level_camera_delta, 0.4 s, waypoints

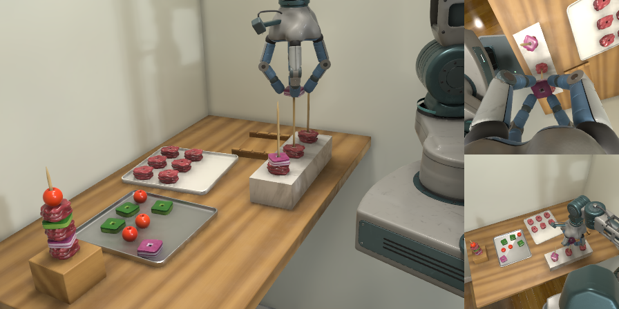R 113 291 1005, 0 100 1, 7 -1 100, 38, tips 0 -28 157, 29 0 157, 0 29 157, -28 0 157. Base. Camera 507, -2 40 92, 100 5 0

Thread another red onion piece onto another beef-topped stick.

R500569499500500500485t500502499i495500498m500495498r505500498 B500500500
